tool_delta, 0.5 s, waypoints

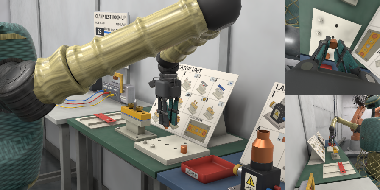R 93 405 1443, 0 100 0, 85 0 53, 23. Camera 520, 0 21 98, 100 0 0

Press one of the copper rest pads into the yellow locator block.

R608497469501501501490
